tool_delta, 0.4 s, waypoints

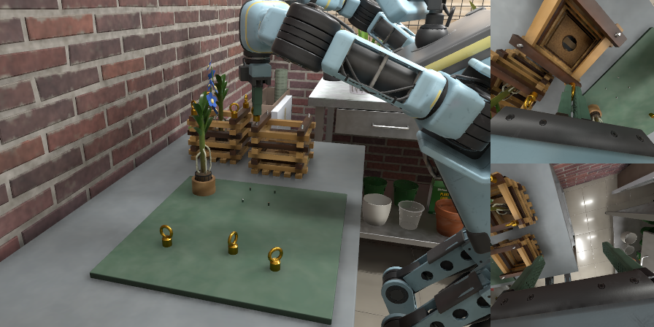R 125 146 1373, 0 100 0, 29 0 96, 110. L 31 260 1047, 0 100 0, 17 0 -98, 5. Base. Camera 433, 0 36 93, 100 0 0

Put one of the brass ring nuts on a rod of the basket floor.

R500500500 L502498504500500500495 B500500500
